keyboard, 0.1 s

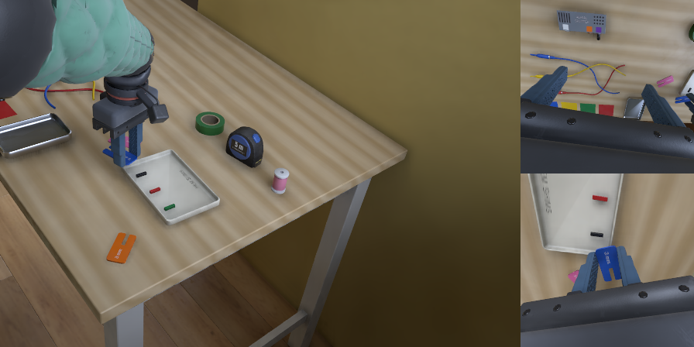R -153 586 735, 0 100 0, -51 0 -86, 29. L -249 392 1082, 0 100 0, 54 0 -84, 110. Camera 635, 9 63 77, 99 -15 0

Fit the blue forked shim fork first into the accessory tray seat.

R> d8 w5 q7 x29
